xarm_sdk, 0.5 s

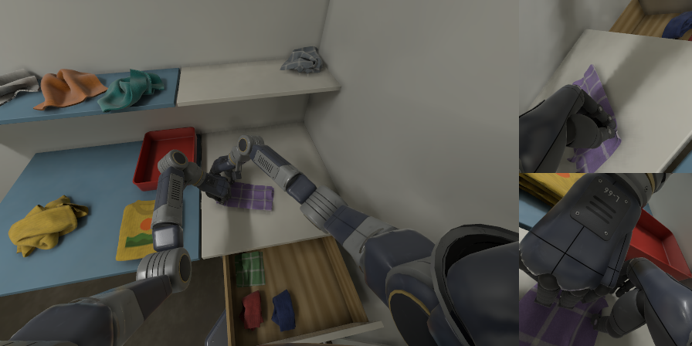R 594 45 785, 0 1 -100, 32 95 1, 42, tips 15 18 124, 21 75 125, 4 75 125, -12 76 122, -28 78 109. L 508 60 779, 7 -6 -100, 31 95 -4, 0, tips 14 -40 125, 22 -49 125, 4 -48 125, -13 -47 122, -28 -49 109. Base. Head -10 52. Camera 113 -17 1440, 60 -10 -79, -17 -98 0
right.set_servo_cartesian([594.2, 45.5, 784.7, 179.5, -0.1, 161.5])
right.set_gripper_position(371)
right.move_thumb(14.8, 18.4, 124.3)
right.move_index(20.9, 75.3, 125.4)
right.move_middle(3.8, 75.4, 125.3)
right.move_ring(-12.4, 75.6, 121.6)
right.move_little(-27.8, 77.9, 109.2)
left.set_servo_cartesian([507.9, 59.8, 779.4, -177.8, 4.8, 162.2])
left.set_gripper_position(0)
left.move_thumb(13.8, -39.7, 125.3)
left.move_index(21.9, -49.0, 125.3)
left.move_middle(4.0, -48.4, 125.5)
left.move_ring(-12.9, -47.4, 121.7)
left.move_little(-27.6, -48.5, 109.4)
base.move(0.0, 0.0, 0.0)
head.move(-10.0, 51.9)

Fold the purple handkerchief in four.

right.set_servo_cartesian([590.9, 41.1, 775.0, 179.5, -0.1, 161.6])
right.set_gripper_position(370)
right.move_thumb(14.6, 18.5, 124.3)
right.move_index(20.9, 75.2, 125.4)
right.move_middle(3.9, 75.6, 125.3)
right.move_ring(-12.4, 75.6, 121.5)
right.move_little(-27.7, 78.0, 109.2)
left.set_servo_cartesian([507.8, 59.7, 779.3, -177.8, 4.8, 162.2])
left.move_thumb(21.0, -83.9, 99.5)
left.move_index(17.5, -24.6, 112.3)
left.move_middle(5.2, -36.0, 118.5)
left.move_ring(-12.9, -47.5, 121.7)
left.move_little(-27.8, -49.0, 109.4)
